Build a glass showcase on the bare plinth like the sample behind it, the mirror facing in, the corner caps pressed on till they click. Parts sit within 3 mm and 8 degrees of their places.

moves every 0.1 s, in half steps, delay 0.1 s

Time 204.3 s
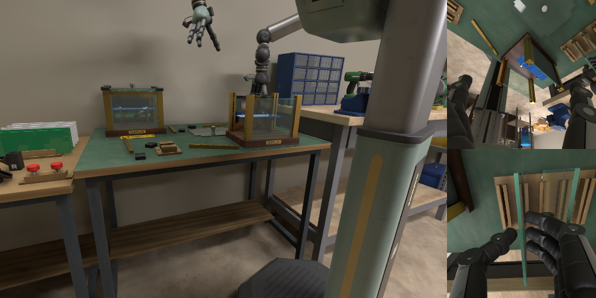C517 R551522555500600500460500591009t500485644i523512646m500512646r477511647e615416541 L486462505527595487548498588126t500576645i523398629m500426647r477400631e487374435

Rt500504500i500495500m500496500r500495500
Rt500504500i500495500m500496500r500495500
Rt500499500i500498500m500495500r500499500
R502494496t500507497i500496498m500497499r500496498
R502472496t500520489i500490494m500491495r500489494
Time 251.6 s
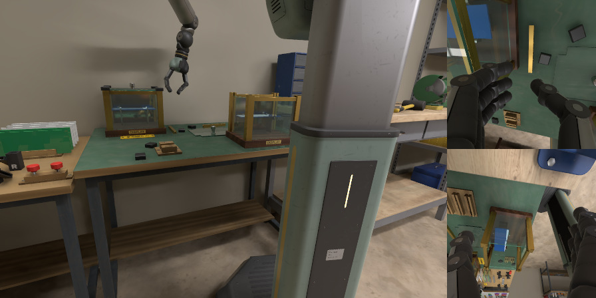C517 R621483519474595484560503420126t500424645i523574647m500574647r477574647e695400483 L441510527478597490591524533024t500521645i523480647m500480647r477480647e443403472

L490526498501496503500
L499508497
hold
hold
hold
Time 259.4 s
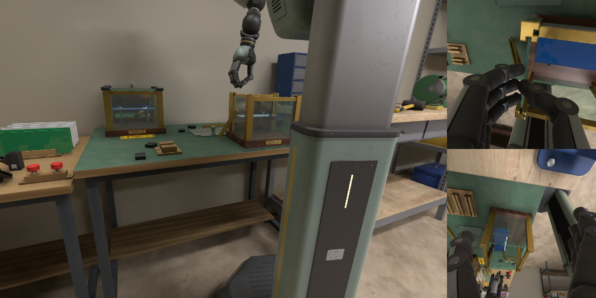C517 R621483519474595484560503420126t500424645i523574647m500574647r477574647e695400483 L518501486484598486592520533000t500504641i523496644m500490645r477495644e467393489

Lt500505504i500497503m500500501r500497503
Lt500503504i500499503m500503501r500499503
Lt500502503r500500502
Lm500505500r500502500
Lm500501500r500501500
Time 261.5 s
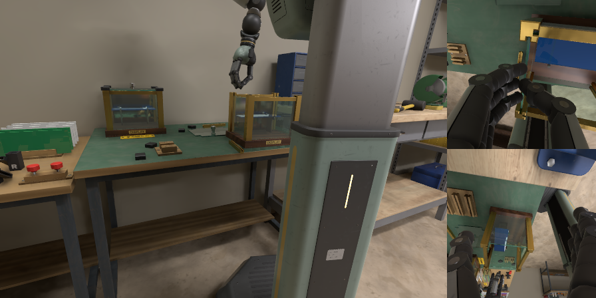C517 R621483519474595484560503420126t500424645i523574647m500574647r477574647e695400483 L518501486484598486592520533000t500505644i523498646m500491647r477496646e467393490

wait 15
L499498497
L499492497t500500499i500497501m500502499r500498500
L499488497t500508500i500490501m500495499r500491500
L499486497t500516501i500483501m500489500r500484501
L497486496t500517500i500483500m500488499r500484500
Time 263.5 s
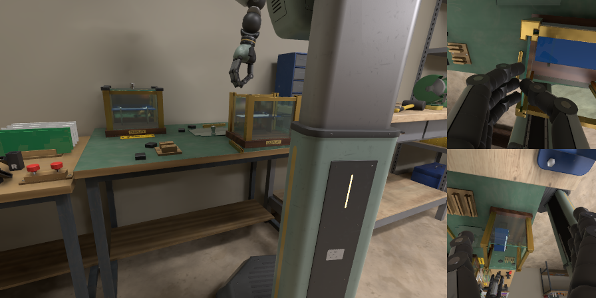C517 R621483519474595484560503420126t500424645i523574647m500574647r477574647e695400483 L519499486484598486592520533001t500508644i523493647m500489647r477492646e467392489

Lt500513500m500491500r500489500
Lt500507500
hold
hold
hold
L499498497 B494505506
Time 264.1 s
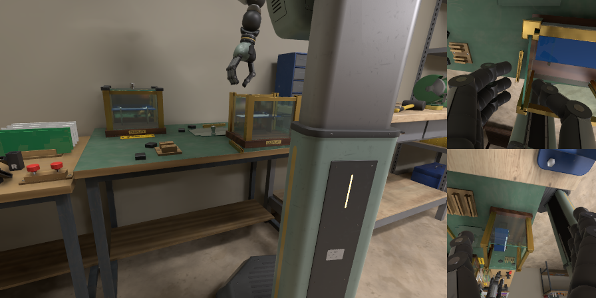C517 R621483519474595484560503420126t500424645i523574647m500574647r477574647e695400483 L518498486484598486592520533027t500523645i523478647m500478647r477478646e467391488

B484512515
B473521525
B464528534
B457533541
B453536545
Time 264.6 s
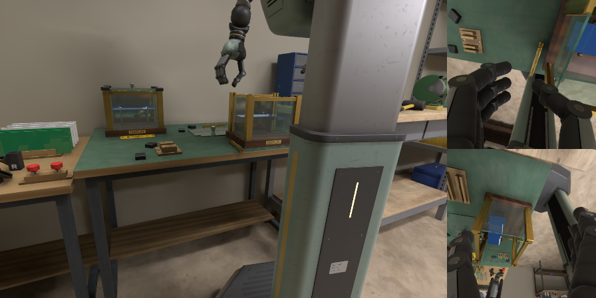C517 R604483509475595482567503426126t500424645i523574647m500574647r477574647e683400480 L504498467485598485589520541027t500523645i523478647m500478647r477478646e454391469

B452536546
L506500505 B454535544
B458531540
B465526534
B474519525
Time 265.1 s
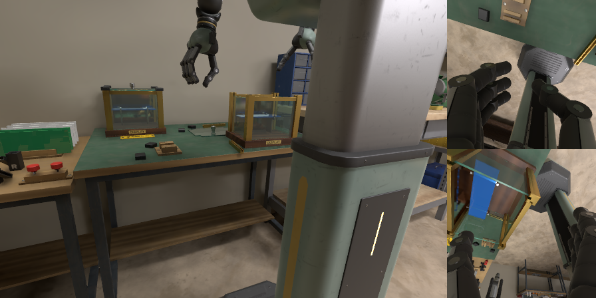C517 R572483485479595478578503438126t500424645i523574647m500574647r477574647e655400470 L481498427488598483581520555027t500523645i523478647m500478647r477478646e432391422

B486511514
hold
hold
hold
hold
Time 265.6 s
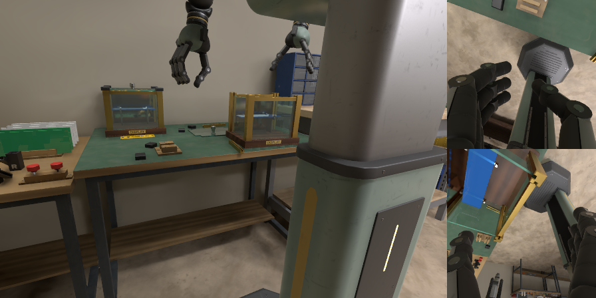C517 R567484480480595477580503440126t500424645i523574647m500574647r477574647e647400466 L477498419488598482579520558027t500523645i523478647m500478647r477478646e427391407

hold
hold
hold
hold
hold
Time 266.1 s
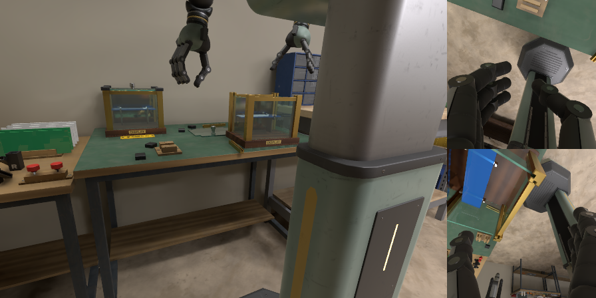C517 R566483479480595477580503441126t500424645i523574647m500574647r477574647e648400466 L477498418488598482579520558027t500523645i523478647m500478647r477478646e427391407

hold
L518518509502504496500
L537538520505508494500
L549552532506512492500
L557558538507514490500
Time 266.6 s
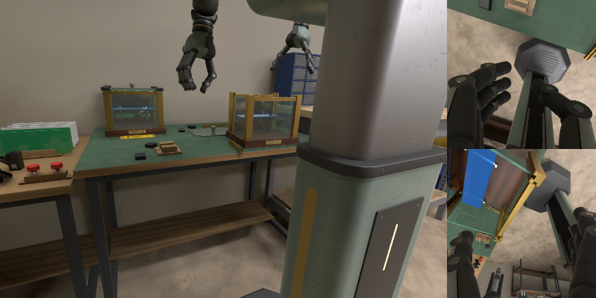C517 R567483479480595477580503440126t500424645i523574647m500574647r477574647e648400466 L483504422491598484582517555027t500523645i523478647m500478647r477478646e429394411

L561564540510516489500
L561564540510516489500
L561566540510514489500e541550539
L561566540510514489500
L561564540511516490500
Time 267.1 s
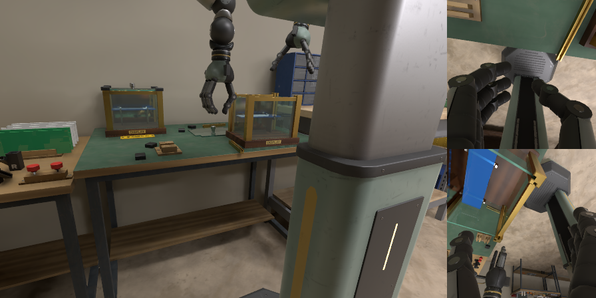C517 R567483479480595477580503440126t500424645i523574647m500574647r477574647e648400466 L500522435499600492590505543027t500523645i523478647m500478647r477478646e440408423

L559564539511516490500
L558564536511514490500
L556562536511512490500
L541554526508510493500
L524542516506508496500
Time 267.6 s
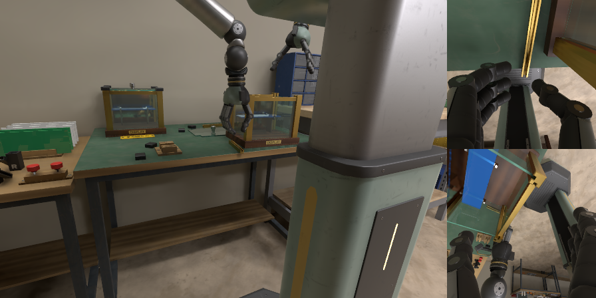C517 R567483479480595477580503440126t500424645i523574647m500574647r477574647e648400466 L517540446507600501595493531027t500523645i523478647m500478647r477478646e452424431

L513524506
hold
hold
hold
hold
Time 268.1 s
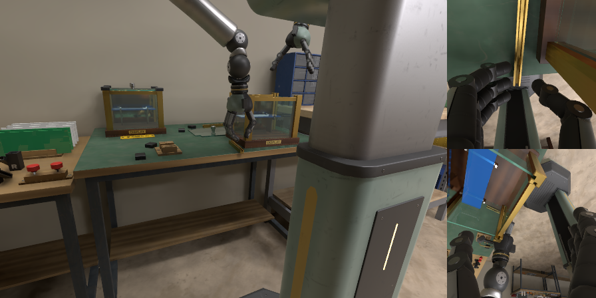C517 R567483479480595477580503441126t500424645i523574647m500574647r477574647e648400466 L519544448508600502596492528027t500523645i523478647m500478647r477478646e455428432

L497524496
L495548496
L495554496498502499500
L499546497
L499526497
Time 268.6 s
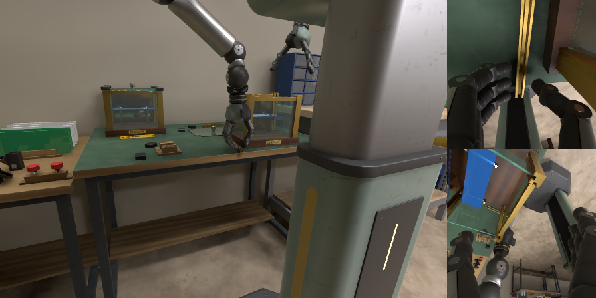C517 R567483479480595477580503440126t500424645i523574647m500574647r477574647e648400466 L519554448508600501596492527027t500523645i523478647m500478647r477478646e456434431

hold
hold
hold
L499500497501500498500t500498500i500500501m500500501r500501501
Lt500495500i500503501m500504501r500504501
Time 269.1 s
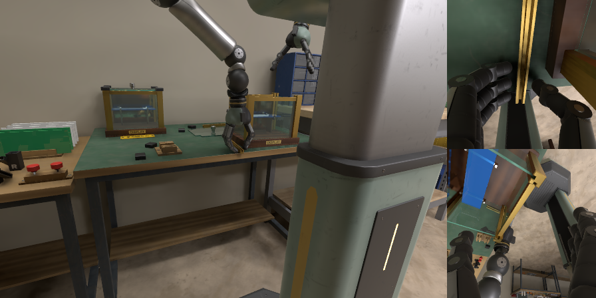C517 R567483479480595477580503440126t500424645i523574647m500574647r477574647e648400466 L519555447508600502596492527026t500523645i523479646m500479646r477479646e457436431

L499498497r500504500
Lt500495500i500504500m500505500r500505500
L501500498t500495500i500505500m500506500r500506500
Lt500495500i500505500m500506500
Lt500495500i500505500m500505500r500505500
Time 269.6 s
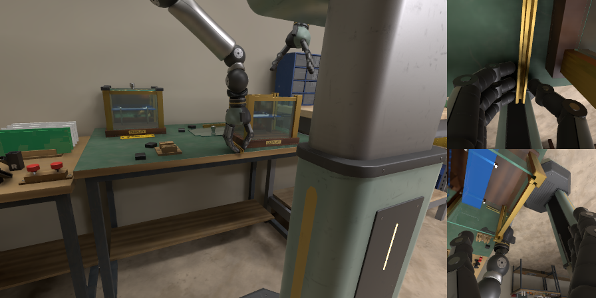C517 R567483479480595477580503440126t500424645i523574647m500574647r477574647e648400466 L519555447508600502596491527014t500517645i523484647m500485647r477485647e456436431

Lt500495500i500505500m500506500r500506500
R496498498500502500500t500502500i500498500m500498500r500498500 L499494497t500501500i500505500m500501500r500501500
R480494504496512505500t500505500i500495500m500495500r500495500 L490472493t500498499i500501500m500502499r500502499
R463490513489526510500t500508500i500492500m500492500r500492500 L477446492t500488495i500505498m500506497r500506497e473454496
R448486517483534512500t500510500i500490500m500490500r500490500 L461424488501500498500t500478490i500508496m500511496r500511496
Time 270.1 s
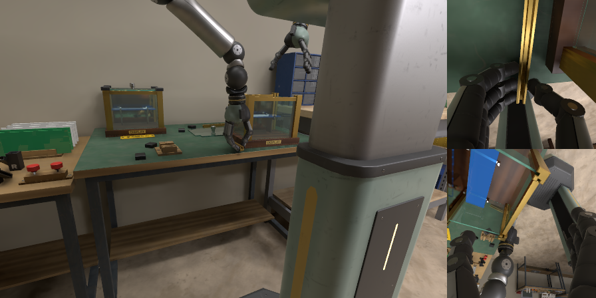C517 R564483481476594476576503435125t500428645i523570647m500570647r477570647e647400466 L517551447509600502596491527010t500516645i523488647m500488647r477488647e455434431

R437482521478540514500t500510499i500490499m500490499r500490499 L447412490503498495500t500473485i500513494m500514494r500513494
R433482524476542513500t500509499i500490499m500490499r500490499 L445414505508498484500t500475486
R433482524474542512500t500507499i500490499m500490499r500490499 L452422522511498472500m500517492r500513494
R432482523472542513500t500506500i500490500m500489500r500490500 L455426534514496467500t500477488m500518492r500514494
R434484522472540513500t500506500i500489500m500489500r500489500 L458430538514496467500
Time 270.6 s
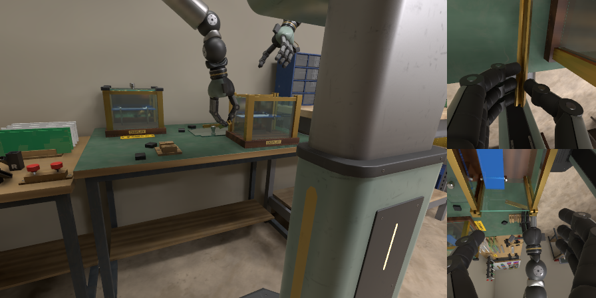C517 R546478487455584469547492412096t500441645i523554646m500554646r477554646e644403470 L504529449523597509593475528007t500511644i523490646m500487647r477489646e434419420

R438484524470536512500t500507500i500489500m500488500r500489500 L462434537514496467500
R438482524467536513500t500509500i500488500m500488500r500488500 L462436537514496467500
R435484525464534511500t500510500i500488500m500488500r500488500 L459436540514496467500
R433484524462532511500t500510500i500488500m500488500r500488500 L459434540514496465500e456498428
R433484524462532511500t500510500i500488500m500488500r500488500 L460436538514496465500e465504435
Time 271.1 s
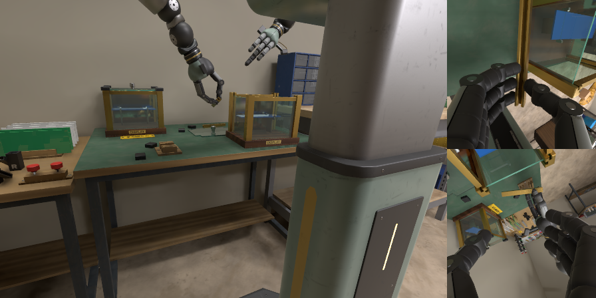C517 R530474494437569464520470407072t500449645i523539646m500539646r477539646e638410474 L495513459548585521581447526007t500512644i523490646m500487647r477489646e413416396

R434484522460530510500t500510500i500495500m500495500r500495500e469532519 L460436538512498466500
R436484523458528509500t500510500i500495500m500495500r500495500 L462436537512498466500
R436482523458526509500t500511500r500497500 L463436540514496465500
R436486523458524509500t500511500 L462440537512496466500
R433484524455522510500t500508498i500495499m500495499r500495499 L461436541513498464500t500478488m500519491
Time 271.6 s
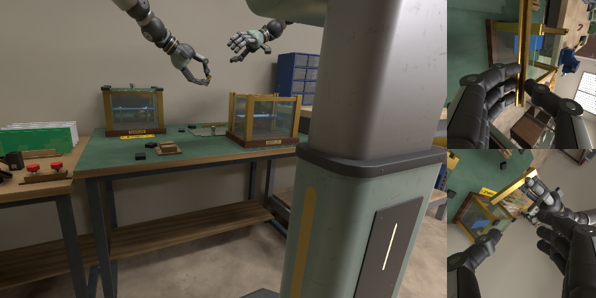C517 R510469501421546460499433426045t500464645i523528647m500528646r477528647e630419479 L484493472574559533556419519007t500512644i523490646m500487647r477489646e406418381

R436484523454520509500t500501500i500499500m500499500r500499500 L464438538512498466500
R436484523452518508500t500502500m500501500 L464438538512498466500
R436484523454516509500t500507499i500497500m500498500r500497500 L464438538514498467500
R434484522454512509500t500519495i500491498m500492498r500491498 L464436538514498467500
R434484522452510508500t500501500i500501500m500501500r500501500 L466436539513498464500
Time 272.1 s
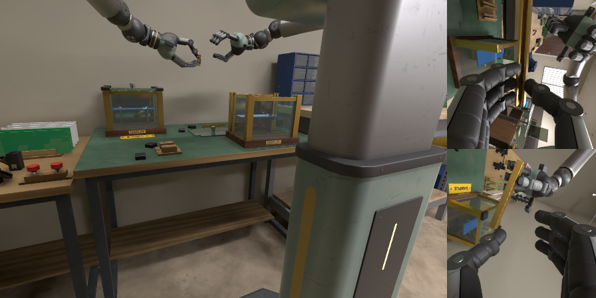C517 R491465508411521459496407463035t500472644i523525646m500525646r477525646e617434483 L474475483588528539527404509007t500512644i523490646m500487647r477489646e405425377

R436484523452508508500 L466440539512498466500
R447486519459506507500 L471450533509498471500
R461488512469504505500 L482458525508500477500
R482492505483502503500 L492476512504500486500
R496496498
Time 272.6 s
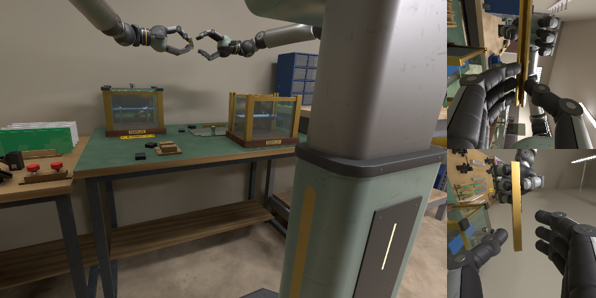C517 R476461514409500459500400500037t500472644i523526646m500526646r477526646e600445483 L466461493591501540501400501007t500512644i523490646m500487647r477489646e407436380

hold
hold
Lt500478489m500520490
hold
hold
L505498498
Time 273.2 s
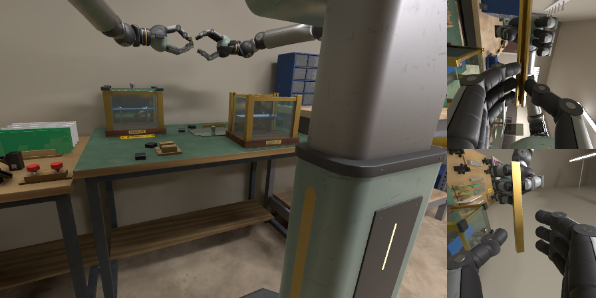C517 R476461514409500459500400501037t500472644i523527646m500527646r477526646e599446483 L466461493591500541499400501007t500512644i523490646m500487647r477489646e407437381

hold
hold
hold
R503498495500506496500
R502498492502510492500
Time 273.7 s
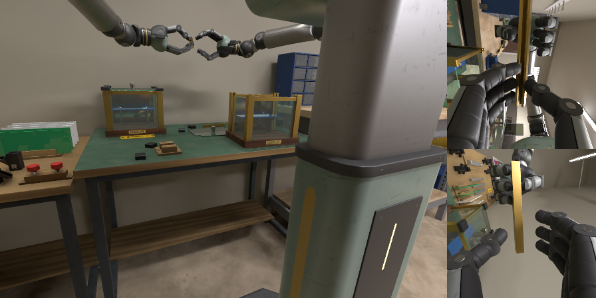C517 R476461514409500459500400500037t500472644i523527646m500527646r477526646e599446483 L466461493591500541500400501007t500512644i523490646m500487647r477489646e407437381

R502496490502510492500
R502496490502512492500
R503498488502512490500
R503498488500512491500
R501496489502514492500
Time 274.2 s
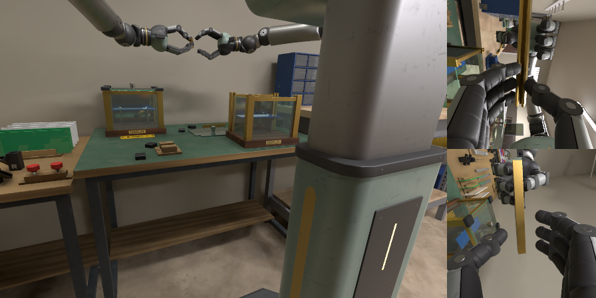C517 R476461512405508469492400500037t500472644i523527646m500527646r477526646e606447482 L466461493591500541500400501007t500512644i523490646m500487647r477489646e407437381

R501498489502514492500
R501498489501514494500e517496497
R501498489501514494500
R499498488501512494500
R497500492500510496500 Lt500479489i500510496m500521489r500513495
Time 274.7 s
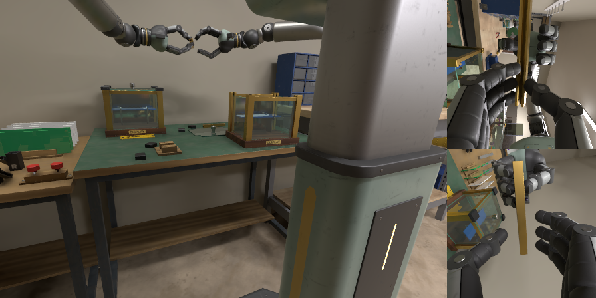C517 R476461510403515482485401500037t500472644i523527646m500527646r477526646e613446481 L466461493591500541500400501007t500512644i523490646m500487647r477489646e407437381

R491500491501508498500
R486502491501506498500
R477502492
R472502493
R482502496
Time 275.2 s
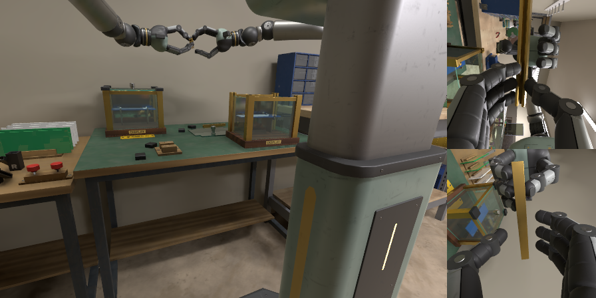C517 R472461508402517488482402501037t500472644i523527646m500527646r477526646e612448481 L466461493591500541500400501007t500512644i523490646m500487647r477489646e407437381

R495500497
hold
hold
hold
hold
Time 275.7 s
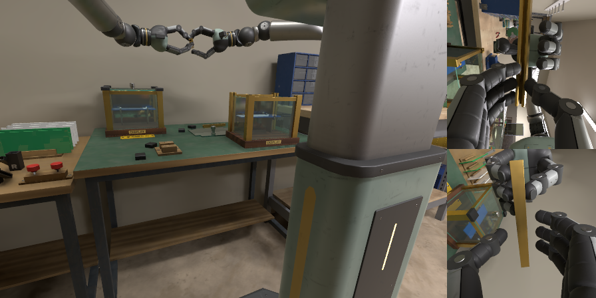C517 R470462508402517488482402501037t500472644i523527646m500527646r477526646e609448481 L466461493591500541500400501007t500512644i523490646m500487647r477489646e407437381

R503498499
hold
R505498498
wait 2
R501498498
R499500497t500503500i500497500m500498500r500497500
R497500496t500504500i500496500m500496500r500496500
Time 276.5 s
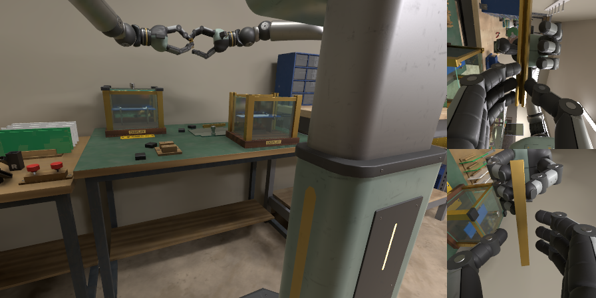C517 R470462508402518488482402501037t500472644i523527646m500527646r477526646e610448481 L466461493591500541500400501007t500512644i523490646m500487647r477489646e407437381

Ri500496500r500496500
R501498498t500504500i500496500m500496500r500496500
Rt500504500i500496500m500496500r500496500
Rt500504500i500496500r500496500
Rt500504500i500496500m500496500r500496500 Lt500479490i500509496m500522488
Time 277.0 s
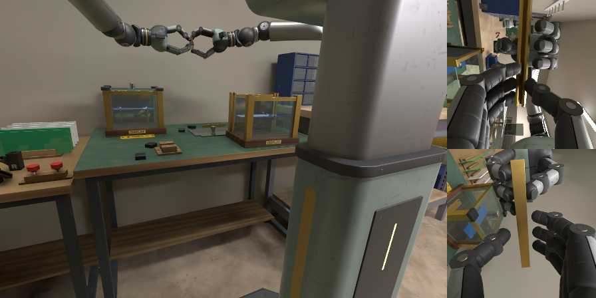C517 R469462508402518488482402501027t500477644i523521646m500522646r477521646e609448481 L466461493591500541500400501007t500512644i523490646m500487647r477489646e407437381

Rt500504500i500496500m500496500r500496500
Rt500504500i500496500r500496500
Rt500504500i500496500m500496500r500496500
Rt500504500i500496500r500496500
Ri500496500m500496500r500496500
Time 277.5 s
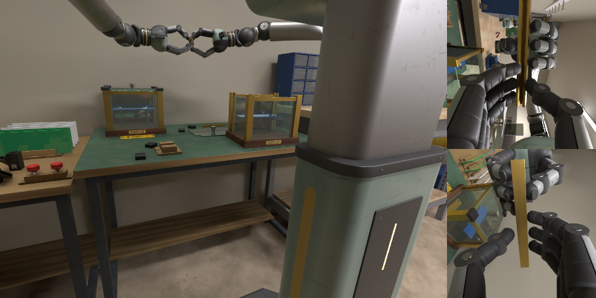C517 R469462508402518488482402501017t500482644i523516646m500517646r477516646e609448481 L466461493591500541500400501007t500513644i523490646m500488647r477490646e407437381

Rt500504500i500501500m500496500r500496500
Ri500501500r500496500
Rt500499500m500496500r500501500
Rt500505498i500496499m500498499r500497499 L501496498502500501500
Rt500514493i500491497m500493497r500492496
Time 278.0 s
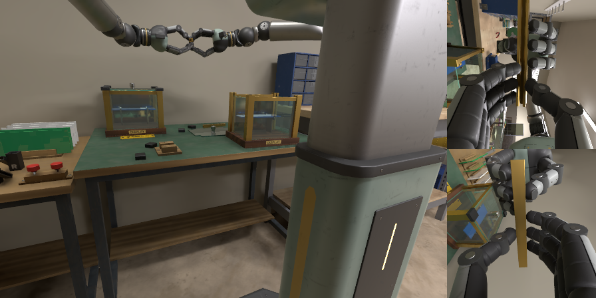C517 R469462508402517488482402501011t500484645i523515647m500513647r477513647e609448481 L466461493591500541500400501007t500513645i523490646m500488647r477490646e407437381

Rt500523488i500486495m500489495r500487494
Rt500523488m500488495r500487495
Ri500487495m500488495r500487495
hold
Rt500521489
hold
L504498497t500484493i500506498m500515493r500508497
Lt500495498i500502499m500505498r500502499
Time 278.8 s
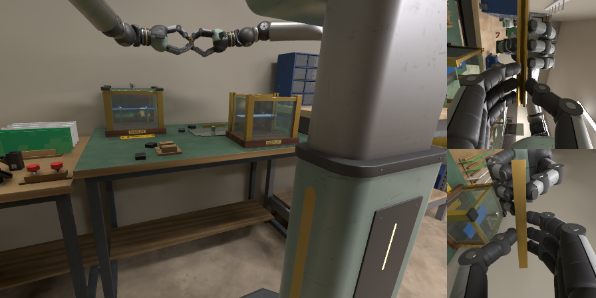C517 R469462508402517488482402501007t500487643i523513646m500512646r477512646e609448481 L466461493591500540500400501007t500513645i523490646m500488647r477490646e407437381

Lt500501500i500499500m500499500r500499500
hold
L501498498t500501500i500499500
Lt500501500i500498500m500500499r500499500
Lt500504500i500496500m500498499r500497500
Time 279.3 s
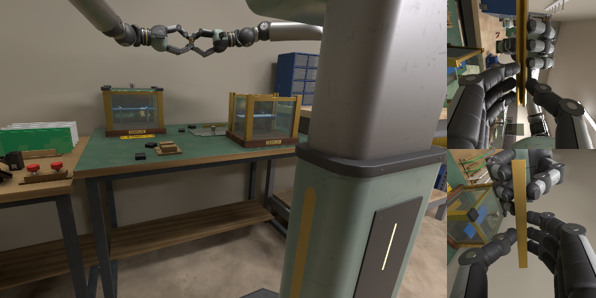C517 R469462508402518488482402501007t500487643i523513646m500512646r477511646e609448481 L466461493591500541500400500011t500514645i523489646m500486647r477488646e407437381

Lt500508499i500492500m500493499r500491499
Lt500511500i500489501m500489500r500489500
Lt500512500i500487501m500489500r500487500
Lt500512500i500487500m500489500r500488500
Lt500511500i500489500m500491500r500489500
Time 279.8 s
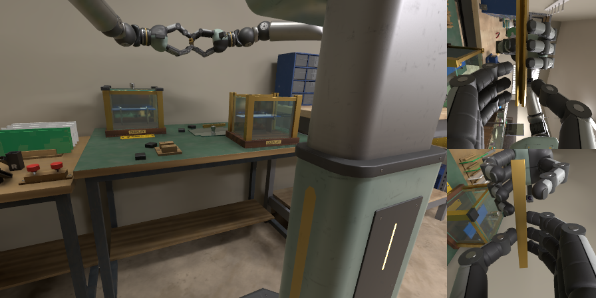C517 R469462508402518488482402501007t500487643i523513646m500512646r477511646e609448481 L466461493591500541500400500030t500524645i523478646m500476647r477478646e407437381

hold
hold
Lt500502500
hold
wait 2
L498498495
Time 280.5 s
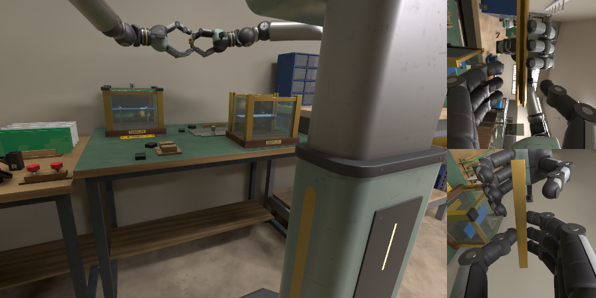C517 R469462508402518488482402501007t500487643i523513646m500512646r477511646e609448481 L466461493591500541500400500049t500534645i523467646m500468647r477467646e407437381

L483498490
L465498481
L450498474
L442498473
L449498476
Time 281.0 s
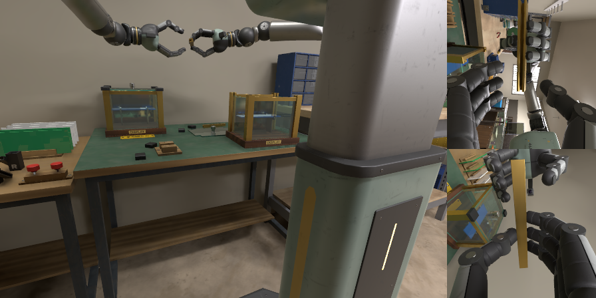C517 R469462508402518488482402501007t500487643i523513646m500512646r477511646e609448481 L457461489591500541500400500049t500534645i523467646m500468647r477467646e406436377

L465498481
L483498490
hold
Rm500487494
hold
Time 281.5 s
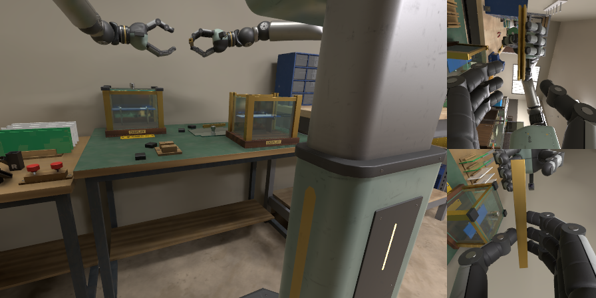C517 R469462508402518488482402501007t500487643i523513646m500512646r477511646e609448481 L450461486591500541500400500049t500534645i523467646m500467647r477467646e405436374

hold
hold
L504496497
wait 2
R504498497501500498500 L504498497497500501500i500499500m500499500
R515506492504500491500 L505500498488500506500t500504500i500496500m500496500r500496500
R527516486507500481500 L507504499480500510500t500508500i500492500m500492500r500493500
